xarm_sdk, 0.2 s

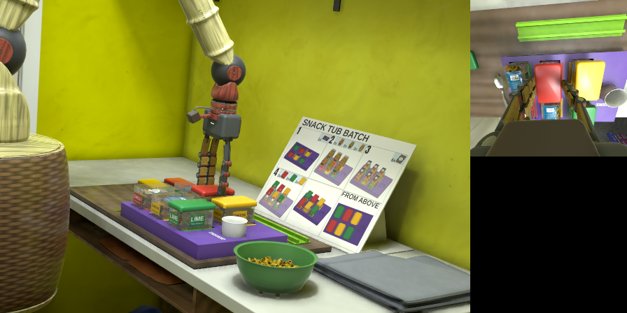R 563 -62 899, -1 5 -100, 1 -100 -5, 59. Base. Camera -464 -1613 1314, 56 81 -18, 83 -56 9
arm.set_servo_cartesian([563.1, -61.6, 898.8, -177.3, 0.6, 0.5])
arm.set_gripper_position(379)
base.move(0.0, 0.0, 0.0)

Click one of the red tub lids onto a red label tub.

arm.set_servo_cartesian([561.7, -60.9, 893.3, -179.5, -0.3, 0.7])
arm.set_gripper_position(296)
